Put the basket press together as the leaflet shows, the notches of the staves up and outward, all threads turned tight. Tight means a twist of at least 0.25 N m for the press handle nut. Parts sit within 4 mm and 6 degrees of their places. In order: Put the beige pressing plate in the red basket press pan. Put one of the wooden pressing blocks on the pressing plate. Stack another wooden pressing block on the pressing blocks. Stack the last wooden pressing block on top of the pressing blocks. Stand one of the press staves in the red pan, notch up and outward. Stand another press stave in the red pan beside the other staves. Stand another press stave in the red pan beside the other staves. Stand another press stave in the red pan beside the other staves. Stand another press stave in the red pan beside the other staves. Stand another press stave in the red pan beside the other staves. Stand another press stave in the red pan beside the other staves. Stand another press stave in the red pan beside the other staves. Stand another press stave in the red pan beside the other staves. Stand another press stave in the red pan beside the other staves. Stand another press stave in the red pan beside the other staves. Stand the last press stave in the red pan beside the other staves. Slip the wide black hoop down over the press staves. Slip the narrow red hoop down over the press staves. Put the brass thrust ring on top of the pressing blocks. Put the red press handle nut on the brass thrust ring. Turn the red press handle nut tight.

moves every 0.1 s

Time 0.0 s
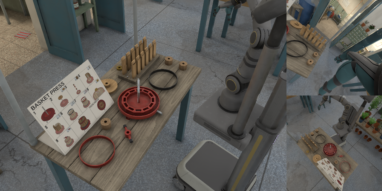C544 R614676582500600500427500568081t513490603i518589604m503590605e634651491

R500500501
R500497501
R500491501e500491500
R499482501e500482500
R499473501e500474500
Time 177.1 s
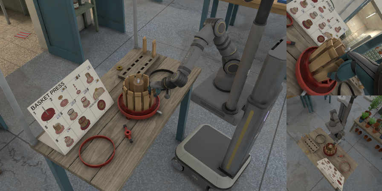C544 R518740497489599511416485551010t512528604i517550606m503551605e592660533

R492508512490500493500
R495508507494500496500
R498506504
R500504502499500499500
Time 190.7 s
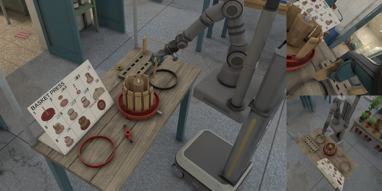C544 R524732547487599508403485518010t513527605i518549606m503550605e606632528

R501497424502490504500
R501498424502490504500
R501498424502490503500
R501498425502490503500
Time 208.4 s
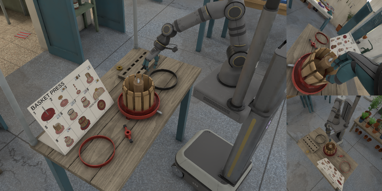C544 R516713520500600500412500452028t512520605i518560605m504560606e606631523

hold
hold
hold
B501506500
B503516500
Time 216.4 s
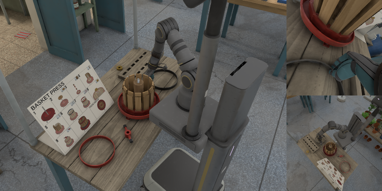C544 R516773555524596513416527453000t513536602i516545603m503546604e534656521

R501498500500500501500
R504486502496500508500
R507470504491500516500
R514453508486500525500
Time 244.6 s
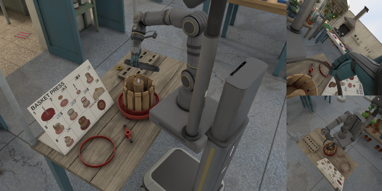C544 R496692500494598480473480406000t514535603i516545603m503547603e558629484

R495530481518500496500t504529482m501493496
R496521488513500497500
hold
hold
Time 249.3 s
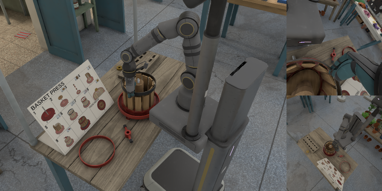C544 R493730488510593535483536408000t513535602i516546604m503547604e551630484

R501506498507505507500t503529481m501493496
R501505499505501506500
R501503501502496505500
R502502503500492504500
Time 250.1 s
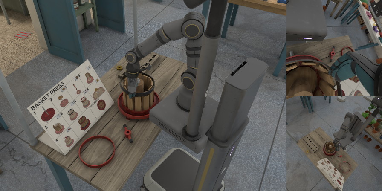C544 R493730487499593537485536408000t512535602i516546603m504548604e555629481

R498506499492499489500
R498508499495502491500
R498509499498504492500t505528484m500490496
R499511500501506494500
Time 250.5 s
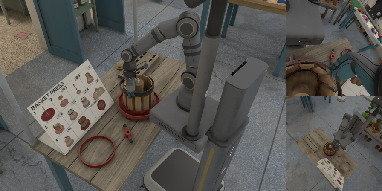C544 R492730487508595531487532406000t512534602i516545603m504547604e550630485

R499512500503506494500
R500515500504504497500
R499500501501500500500
hold
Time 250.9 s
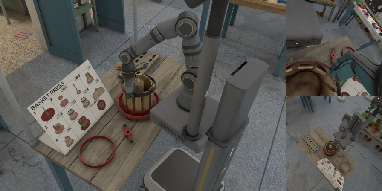C544 R492730486512593534483536408000t513533603i516544603m504546604e549630485

R499499502
hold
hold
R500500501500500499500
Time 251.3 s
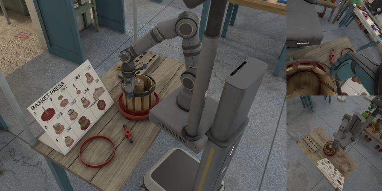C544 R492730486511594532484533407000t513533603i516544603m504546604e550630485

hold
hold
R501499502501500499500
R502499503501500498500
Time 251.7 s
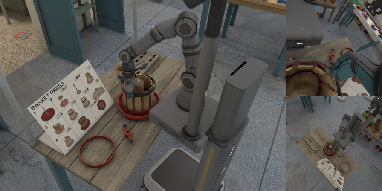C544 R492729486512594532484533407000t513533603i516544603m504546604e549631486

R503499505
R503499507
R504499508501500499500
R503499507
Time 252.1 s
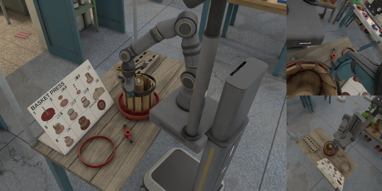C544 R493729488513594532485534407000t513534603i516544603m504546604e549631486

hold
R501498501
R500498498
R499498494502500501500
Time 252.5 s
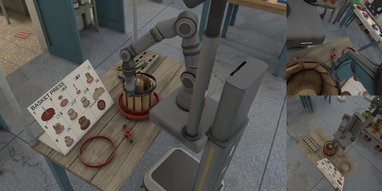C544 R493729489513594532485534407000t513534603i516544603m504546604e549631486

R498499491502500502500
R498501492
R499503494502500502500
hold
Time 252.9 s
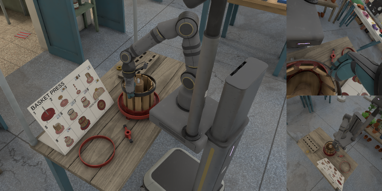C544 R492730486511594533484534407000t513534603i516544603m504546604e550630485

R500502499
hold
hold
hold
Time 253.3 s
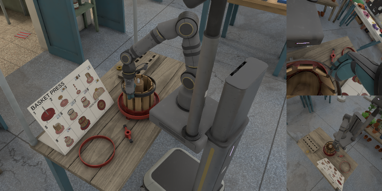C544 R492731486510594534484535408000t513534603i516544603m504546604e550630485

hold
R501501502502499500500
R501503502
R501505501503499500500
R500507500503500499500
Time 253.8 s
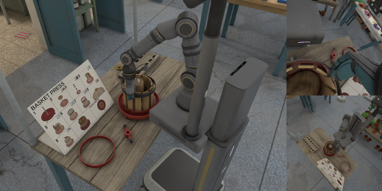C544 R492732486510593535485536408000t513534603i516544603m504546604e549630485

R500507500504500499500
R500507500505500499500
R500506500505500499500
R500506500505500499500
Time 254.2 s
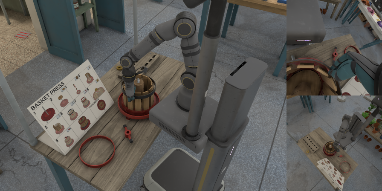C544 R492734486511591539485540410000t513534603i516544603m504546604e548631486

R500505501504500499500
R500504501504499499500
hold
hold
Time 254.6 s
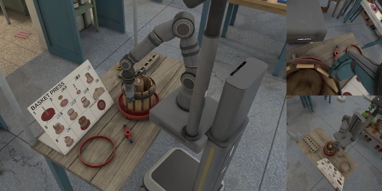C544 R492736486511590542486543411000t513534603i516544603m504546604e547631486

hold
hold
R501504501502501499500t501524488i501487494m500494497
R501509501504501499500t501520491i501490496m500495498
R501516501505501499500t500516493i501492497m500496498
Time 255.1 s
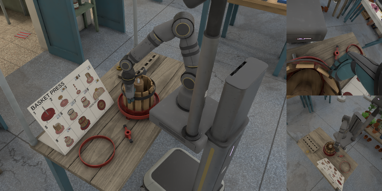C544 R492737486512590543486544411000t513533603i516545604m503547604e546632486

R501520500506501499500t500514494i501493497m501496498
R500525499507501499500t500514494i500494497m500497498
R500529499509500499500t500514495m500497499
R500531499510500498500t500513495i500495498
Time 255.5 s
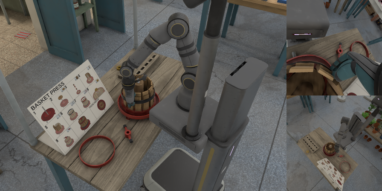C544 R492745486513586549485550415003t512531604i517546604m503548604e540634488

R501531499511500498500i501496498
R501529499511500498500
R500526499510500499500t501512495
R500522499508500499500t501512496i500496499
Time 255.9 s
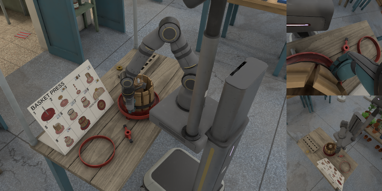C544 R492754486515580558487560421004t512531604i518547604m503549605e532638487

R500518500506500499500t501511496
R501511500
hold
R501501501
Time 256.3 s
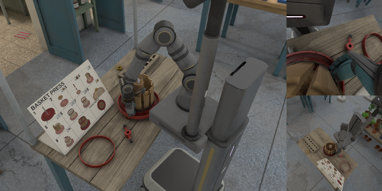C544 R492759486516577562487564424004t512532604i518547604m503549605e527641485

hold
hold
hold
hold
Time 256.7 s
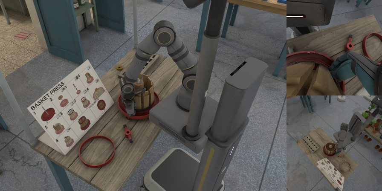C544 R493759486516577562487564424004t512532604i518546604m503549605e527641485

hold
hold
hold
hold
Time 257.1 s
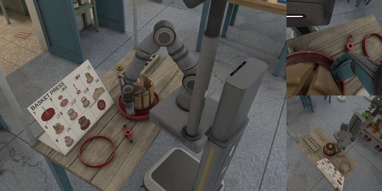C544 R493759486516577562487564424004t512532604i518546604m503549605e527641485

hold
hold
hold
hold
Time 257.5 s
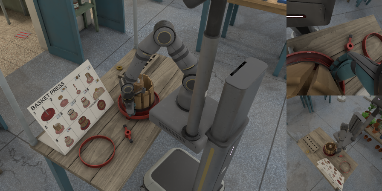C544 R493759486516577562487564424004t512532604i518546604m503549605e527641485

Rt502510497i499495498
hold
hold
hold
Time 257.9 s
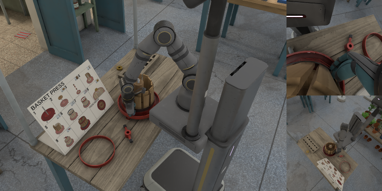C544 R493759486516577562487564424004t513531604i517546604m503549605e527641485

hold
R500500501t501507497i500497499m501497498
Rt500502500i500499500m500499500
Rt500499500i500501500m500501500
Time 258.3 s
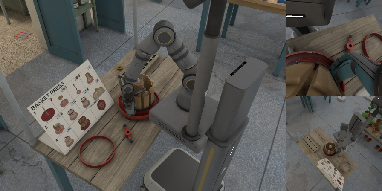C544 R492759486516577562487564424004t513531604i517546604m504549605e527641485

Rt500499500i500502500m500502500
Rt500498500i500503500m500503500
Rt500498500i500503500m500503500
Rt500497500i500503500m500503500
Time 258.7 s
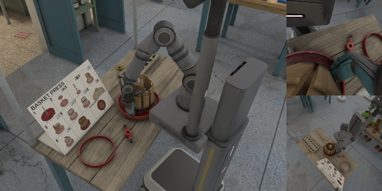C544 R492759486516577562487564424009t513529604i517549604m503551605e527641485

Ri500501500
Ri500499500
Rt500498500
R500497500m499501501
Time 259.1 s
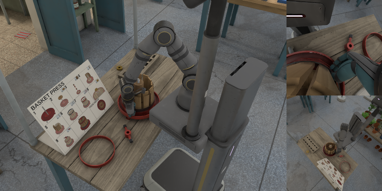C544 R492759486516577562487564424011t513527604i517549604m503553604e527641485

R500488496499500500500
R498476490
R496463479
R492459468499500501500t500501500i500501500
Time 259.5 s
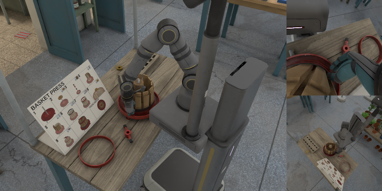C544 R492752482516577562487563424013t513526604i517549604m502554605e531638484

R482469457497501501500t500499500i500502501m501500500
R472485450494502502500i500504501m501501500
R463500446492503502500t500498500
R459509445491504502500i501503501
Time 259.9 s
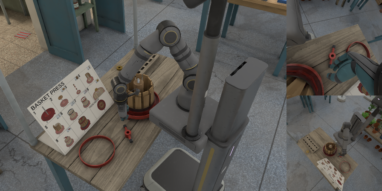C544 R485746468515580558485560421016t513525604i517552605m503554605e531638481

R458512444490504503500
R458513445490504503500t500499500i500502500m500501500
R458513445490504504500
R458514445490504504500t500499500
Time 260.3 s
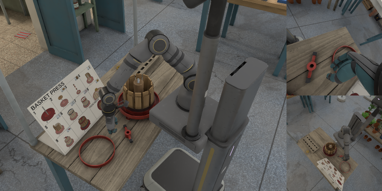C544 R470751448515587548479550416018t512524604i517555605m503555605e520646478

R458514445490504505500i500501500
R458514445490504505500t500499500i500501500m500501500
R458514446490504505500
R458513446490504505500t500499500i500501500
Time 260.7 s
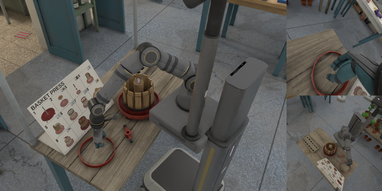C544 R456755430514592538473540412020t512523604i517556605m503556605e511657472

R458514446490504505500
R459513448491504505500t500499500
R465512456492504504500
R473509466494503504500
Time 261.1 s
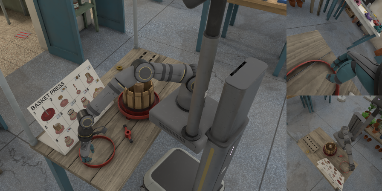C544 R444760413511595528468530410021t512522604i517556605m503556605e505672464

R484505480
R492502491
R497500498499500501500
hold
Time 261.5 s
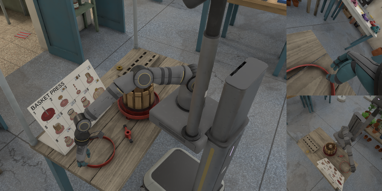C544 R441761409510596526467528410021t512522604i517556605m503556605e504678460

hold
R500501501
R500507501
R499515501m500499500
R499521500
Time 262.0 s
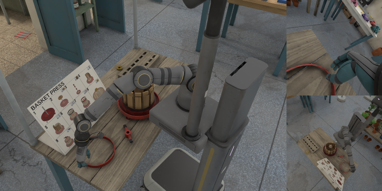C544 R441762409510596526467528410021t512522604i517556605m503556605e503679460

R499524500
R500523500t500501500i500499500
R500521501
R500514501
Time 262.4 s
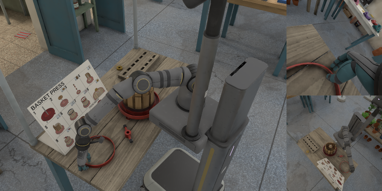C544 R440769409510596526467528410020t512523604i517556605m503555605e502685459

hold
hold
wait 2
R501501501t500501500i500499500m500499500
R501503501t501507498i500496499m500497499
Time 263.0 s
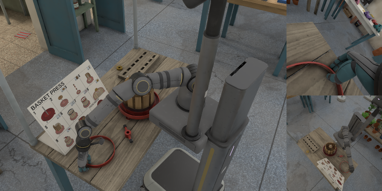C544 R440772409510596526467528410019t512523604i517555605m503555605e502687459

Rt502518494i500489496m500493497
Rt503528488i499482493m500490496
Rt504528486i499482492m500490496
Rt503522488i500484493
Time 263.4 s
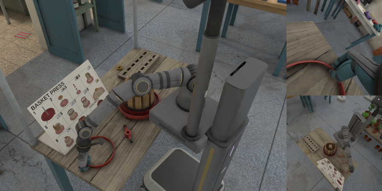C544 R440773409510596526467527410000t513536601i516547602m503548603e502687459

Rt504522488i501484493m501493498
Rt504523486i503483492m501492497
R500500501t504525486i502482492m501492497
R500498502499500501500t504526485m500491496
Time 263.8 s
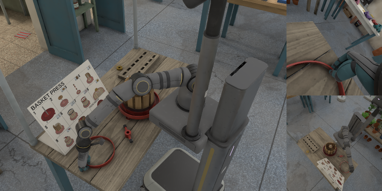C544 R440773409510596525467527410000t513536601i516546603m504547603e502687459

R501486505491500503500
R503471510481500507500
R506453517471501510500
R510442523464501513500
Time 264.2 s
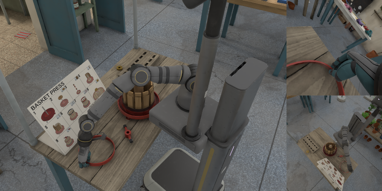C544 R441767411504599510466511407000t513536602i517546604m503547603e501679470

R512437528462501514500
R511434530464500514500
R508431525472500511500
R505428519481500508500
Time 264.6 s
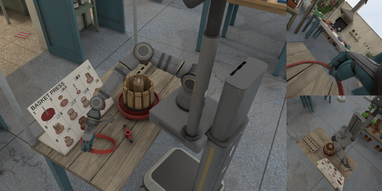C544 R444747418490596472466470411000t514535602i517545603m503546603e507676502

R504428512488500505500
R503429510492500503500t503528483m501492497
R504429509494500502500
R504430509494500502500
